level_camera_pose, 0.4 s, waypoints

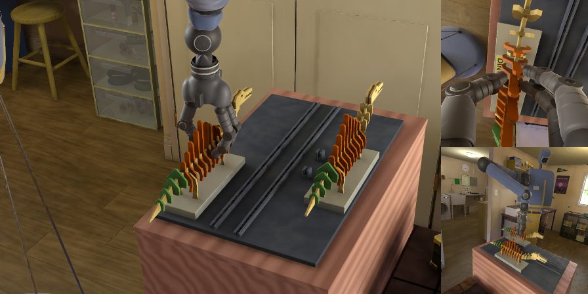R -65 824 1327, 0 100 0, 93 0 -37, 22, tips 0 -24 177, 15 22 178, -15 21 178. Base. Camera 927, -3 53 85, 100 5 0
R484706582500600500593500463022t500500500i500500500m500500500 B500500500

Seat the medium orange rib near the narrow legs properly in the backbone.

R483702582501600501592500462015t500504499m500495498
